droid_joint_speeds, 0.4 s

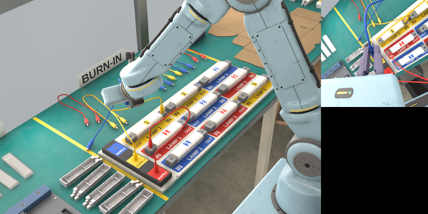R joints -5 23 22 121 -96 47 -71, 557 101 1016, 60 -31 -74, -46 -89 0, 10. Torso joints 518. Base. Camera -180 798 1750, 53 -59 -61, -77 -64 -4

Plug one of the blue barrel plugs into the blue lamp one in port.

[-0.39, -0.02, -0.16, 0.42, -0.82, 0.73, 0.80, 1.00, 0.000, 0.000, 0.000, 0.000]
